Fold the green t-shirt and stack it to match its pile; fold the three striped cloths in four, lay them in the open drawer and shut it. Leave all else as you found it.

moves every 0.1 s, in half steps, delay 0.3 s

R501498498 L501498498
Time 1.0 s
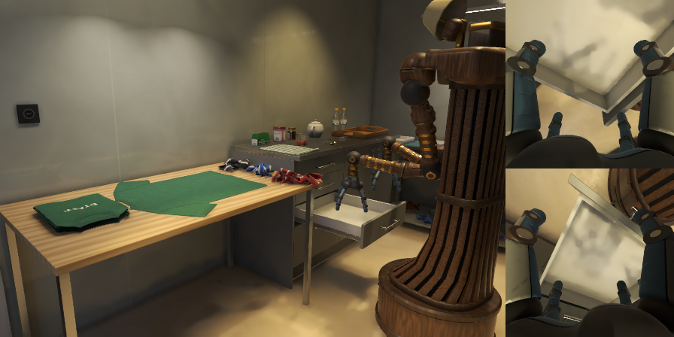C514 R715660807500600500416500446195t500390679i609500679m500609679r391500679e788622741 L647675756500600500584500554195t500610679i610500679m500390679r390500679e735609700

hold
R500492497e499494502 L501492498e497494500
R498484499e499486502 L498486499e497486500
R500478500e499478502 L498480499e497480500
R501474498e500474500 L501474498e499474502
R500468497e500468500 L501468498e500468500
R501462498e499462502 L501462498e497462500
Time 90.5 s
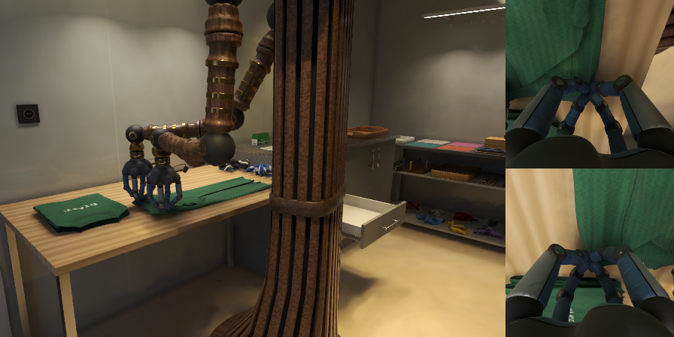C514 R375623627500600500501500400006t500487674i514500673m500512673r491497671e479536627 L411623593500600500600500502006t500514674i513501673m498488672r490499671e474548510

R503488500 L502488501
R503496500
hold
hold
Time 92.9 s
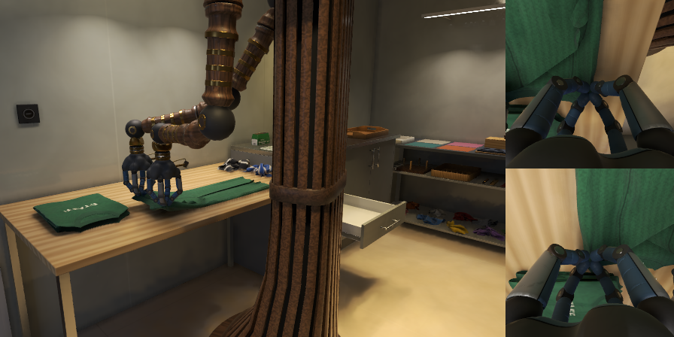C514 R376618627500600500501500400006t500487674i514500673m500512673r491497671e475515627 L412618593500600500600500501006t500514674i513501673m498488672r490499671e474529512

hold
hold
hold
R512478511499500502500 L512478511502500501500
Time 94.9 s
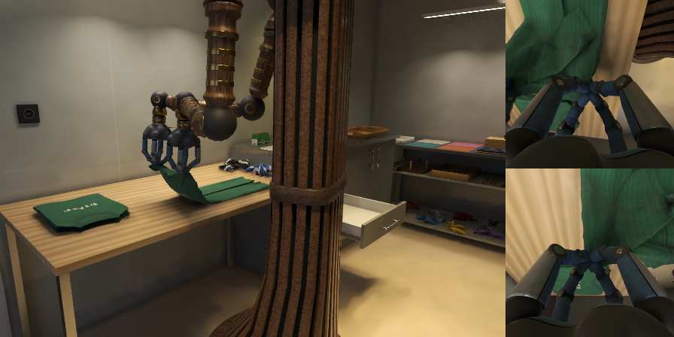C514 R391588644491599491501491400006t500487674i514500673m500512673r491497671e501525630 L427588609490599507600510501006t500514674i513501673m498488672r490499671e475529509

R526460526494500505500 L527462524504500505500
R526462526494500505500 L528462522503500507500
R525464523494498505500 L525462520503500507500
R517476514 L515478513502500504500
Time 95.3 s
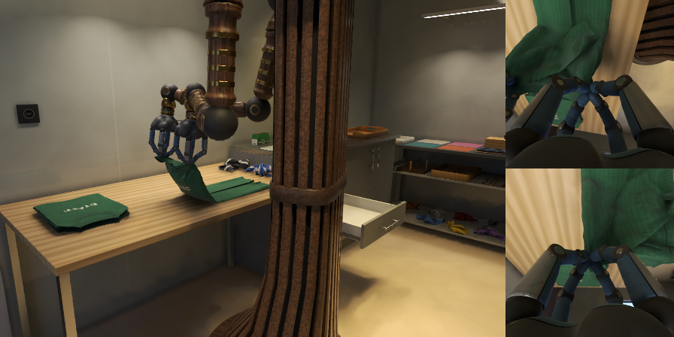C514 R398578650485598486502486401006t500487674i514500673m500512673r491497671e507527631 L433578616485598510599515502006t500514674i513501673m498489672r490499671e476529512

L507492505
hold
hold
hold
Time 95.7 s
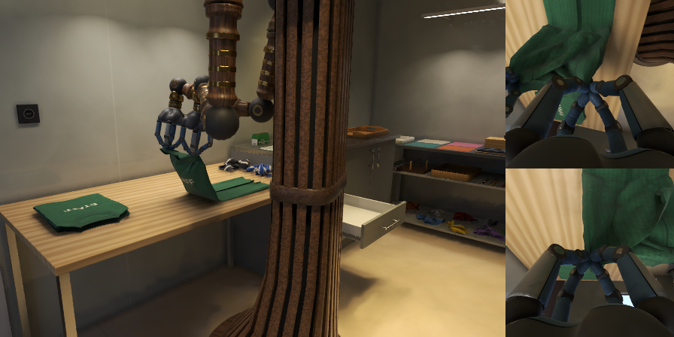C514 R403571655482597482504482402006t500487674i514500673m500512673r491497671e510527631 L438571621480597512598519502006t500514674i513501673m498489672r490499671e477530515

L502500497
R502498497
R501498496 L502500497
hold
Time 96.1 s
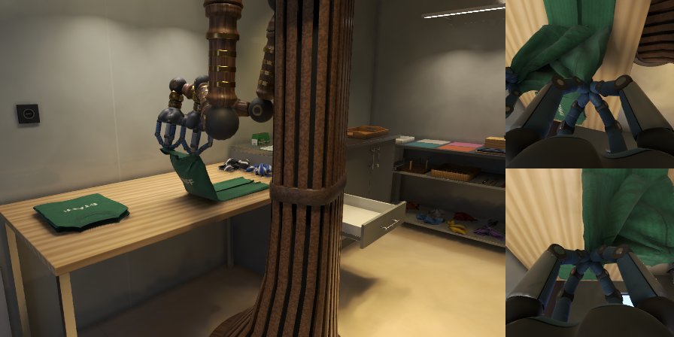C514 R402571655482597482503482402006t500487674i514500673m500512673r491497671e510527631 L438571621481597512598519502006t500514674i513501673m498489672r490499671e477530515

L501498496
hold
hold
hold
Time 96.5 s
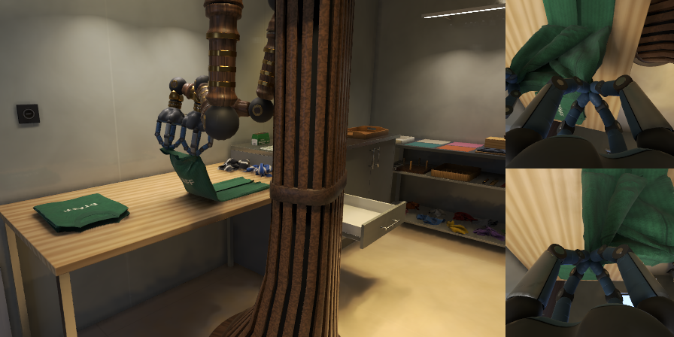C514 R402571654482597482503482402006t500487674i514500673m500512673r491497671e510527631 L438571621481597512598519502006t500514674i513501673m498489672r490499671e477530515

hold
hold
hold
hold
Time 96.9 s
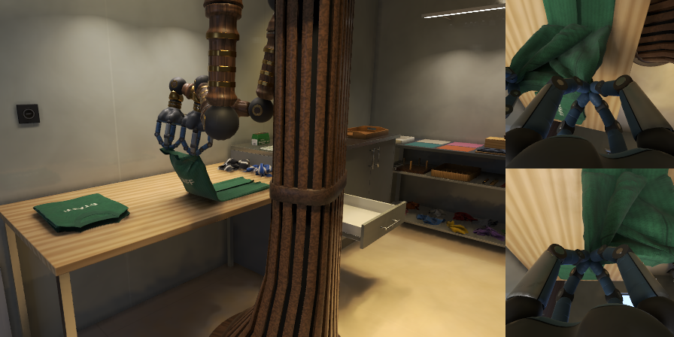C514 R402571654482597482503482402006t500487674i514500673m500512673r491497671e510527631 L438571620481597512598519502006t500514674i513501673m498489672r490499671e477530514

hold
B498495500
B495485500
B490474500
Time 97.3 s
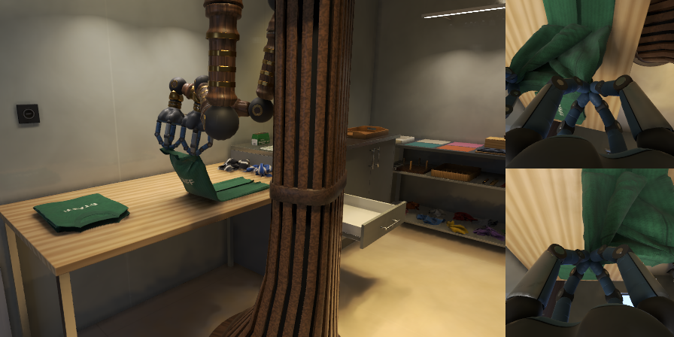C514 R402571654482597482503482402006t500487674i514500673m500512673r491497671e510527631 L438571620481597512598519502006t500514674i513501673m498489672r490499671e477530514

B486464500
B483455499
B482449499
B481446499
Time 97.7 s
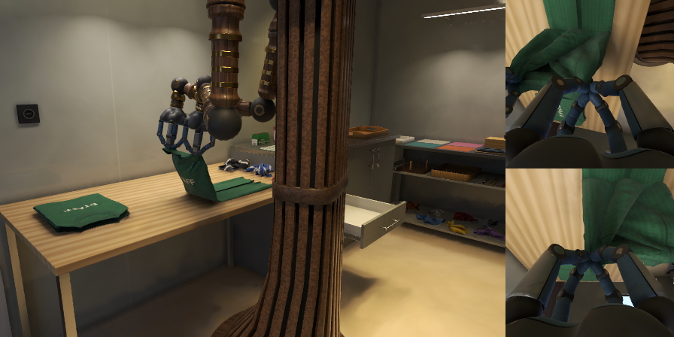C514 R406571658482597482503483402006t500487674i514500673m500512673r491497671e515527636 L441571624481597512598519502006t500514674i513501673m498489672r490499671e481530519

L498500499 B480445500
B480447500
B482451499
B484457499
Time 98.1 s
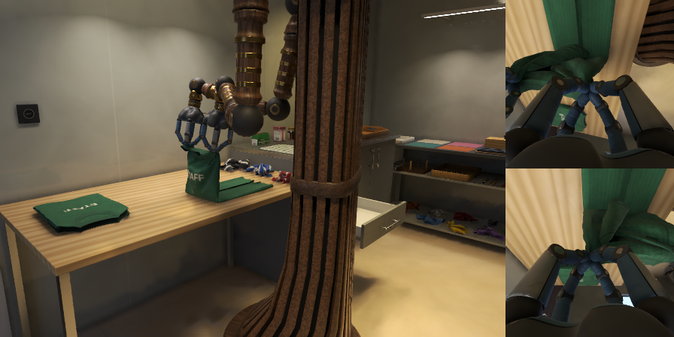C514 R422571674482597482503482402006t500487674i514500673m500512673r491497671e531527653 L457571640481597512598519502006t500514674i513501673m498489672r490499671e498530536

B487465500
B491475500
B495485499
hold
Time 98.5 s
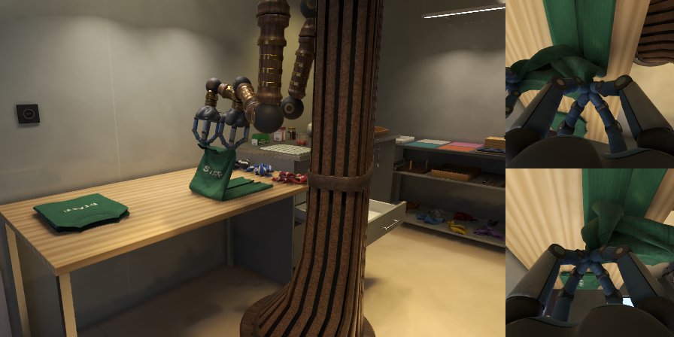C514 R439571692482597482503482402006t500487674i514500673m500512673r491497671e548527669 L475571658480597512598520502006t500514674i513501673m498489672r490499671e514530553

hold
hold
hold
hold
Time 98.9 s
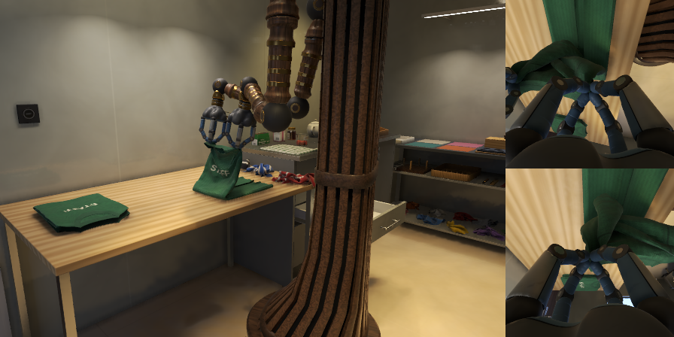C514 R446571699482597481503482402006t500487674i514500673m500512673r491497671e553527675 L482571665480597512598520501006t500514674i513501673m498489672r490499671e520530558

hold
hold
hold
hold
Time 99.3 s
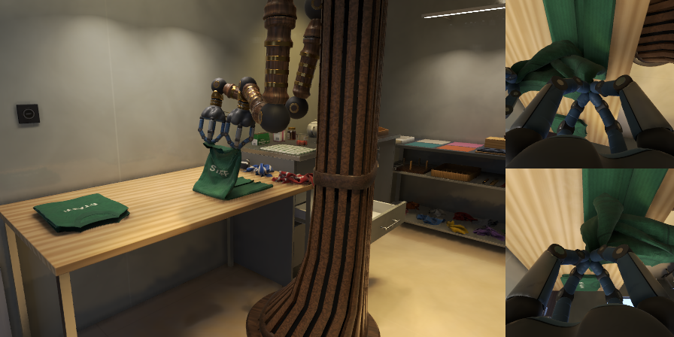C514 R445571698482597482503482402006t500487674i514500673m500512673r491497671e553527675 L481571664481597512598519502006t500514674i513501673m498489672r490499671e520530558

hold
hold
hold
hold
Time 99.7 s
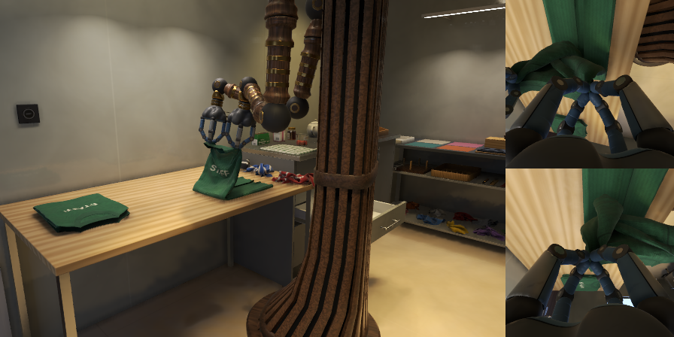C514 R446571699482597482503482402006t500487674i514500673m500512673r491497671e554527675 L482571665481597512598519501006t500514674i513501673m498489672r490499671e520530558

hold
hold
hold
hold
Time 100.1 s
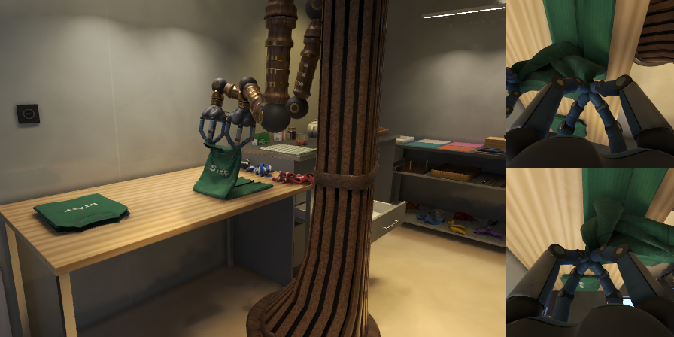C514 R446571699482597482503482402006t500487674i514500673m500512673r491497671e554527675 L482571664481597512598519502006t500514674i513501673m498489672r490499671e520530558

R500498497 B500499500
R499498494 L499498494 B499498500
R497498493 L497498493 B499497500
R497498493 L497498493 B499496500
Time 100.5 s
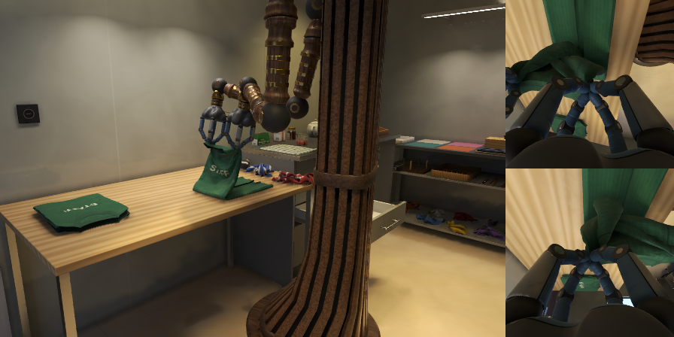C514 R446571699482597482503482402006t500487674i514500673m500512673r491497671e554527675 L482571665481597512598519502006t500514674i513501673m498489672r490499671e520530558

R496498492 L496500492 B498495500
R493498490 L493500490 B497494500
R491498489 L491498489 B497493500
R490498486 L491498489 B498492500
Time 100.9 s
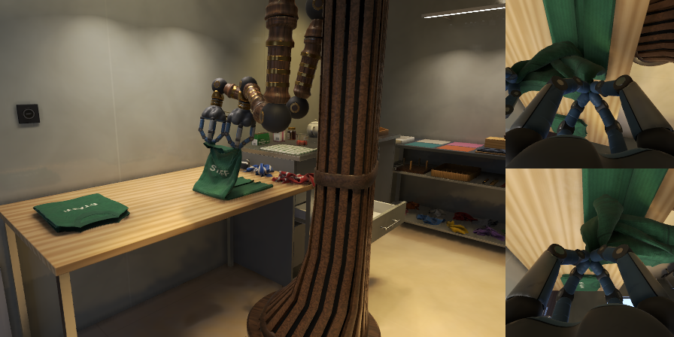C514 R446571699482597482503482402006t500487674i514500673m500512673r491497671e554527676 L482571664481597512598519501006t500514674i513501673m498489672r490499671e520529559

R490498486 L489500487 B497492500
R488498486 L486500485 B497491500
R487498484 L486498482 B496490500
R487498481 L487498481 B496489500
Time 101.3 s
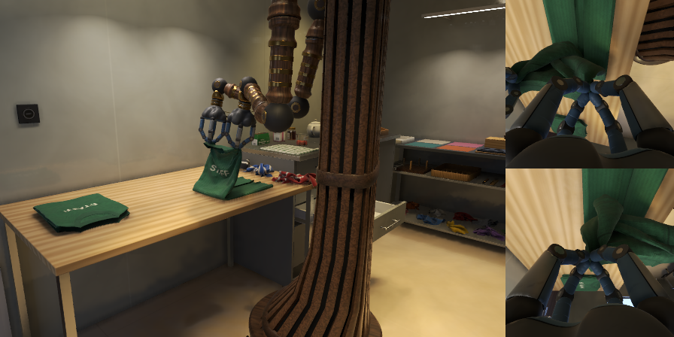C514 R446571699482597482503482402006t500487674i514500673m500512673r491497671e555527678 L482571664481597512598519502006t500514674i513501673m498489672r490499671e523529559

R484498481 L485498480 B496488500
R484498481 L484498481 B496487500
R482498480 L482500480 B495487500
R482498480 L481500479 B495486500
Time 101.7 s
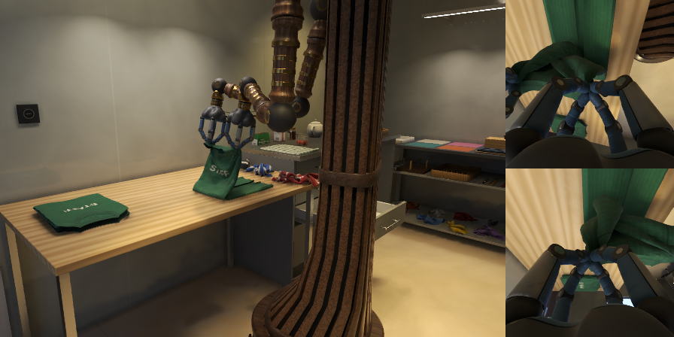C514 R446571698482597482503482402006t500487674i514500673m500512673r491497671e556527682 L482571664481597512598519502006t500514674i513501673m498489672r490499671e526529560

R482498477 L482498477 B495486500
R480498476 L482498477 B495485500
R480498476 L480498476 B495485500
R480498476 L480500476 B494485500
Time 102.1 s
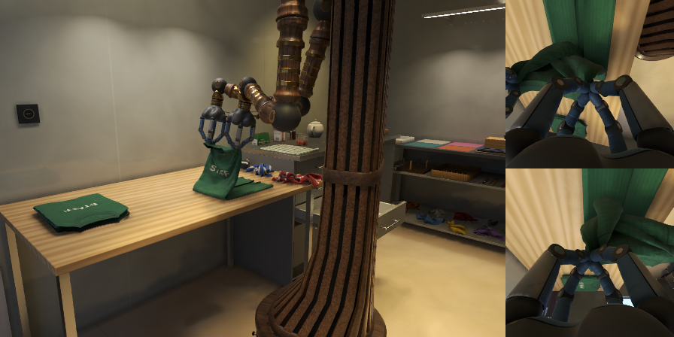C514 R446571699482597482503482402006t500487674i514500673m500512673r491497671e557526686 L481571665481597512598519502006t500514674i513501673m498489672r490499671e530529561

R479498478 L479500478 B494485500
R479498478 L480498476 B494484500
R480498476 L480498476 B495484500
R480498476 L479498478 B495485500
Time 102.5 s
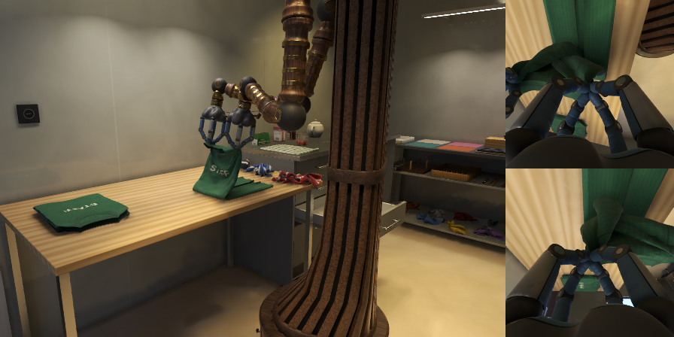C514 R446571699482597482503482402006t500487674i514500673m500512673r491497671e559525691 L482571665481597512598519501006t500514674i513501673m498489672r490499671e535529563

R479498478 L479498478 B495485500
R479498478 L479500475e494498488 B494484500
R480498476 L479500475 B494484501
R482498477 L482498477 B495485500
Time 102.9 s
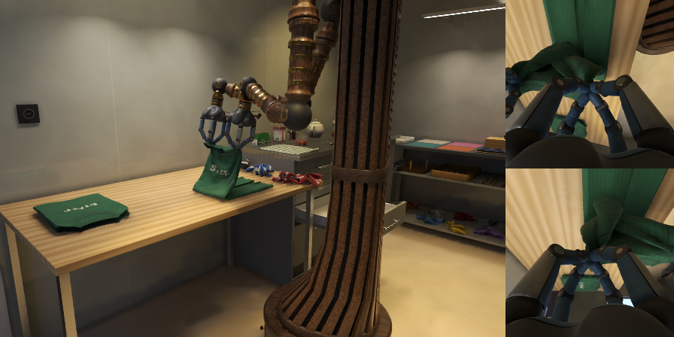C514 R446571699482597482503482402006t500487674i514500673m500512673r491497671e560524696 L482571665481597512598519502006t500514674i513501673m498489672r490499671e540529566

R481496479 L482498480 B495486500
R481498479 L481500479 B495486500
R483498478 L481500479 B495486500
R484498481 L482498480 B495487500
